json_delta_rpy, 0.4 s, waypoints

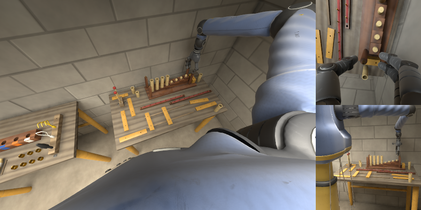R 837 -566 226, 1 0 -100, 99 14 1, 57, tips 0 -41 176, 15 39 178, -15 39 178. Base. Head -16 58. Camera 123 -28 922, 50 -14 -85, -28 -96 0

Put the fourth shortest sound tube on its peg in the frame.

{"arm": {"position": {"x": 9.5, "y": -154.3, "z": -51.2}, "rotation": {"roll": -0.3, "pitch": 0.2, "yaw": -4.0}, "index": {"index_x": 0.0, "index_y": 0.2, "index_z": 0.0}, "middle": {"middle_x": 0.0, "middle_y": 0.2, "middle_z": 0.0}}, "base": {"forward": 0.0, "left": -0.1, "turn_left": 0.0}}
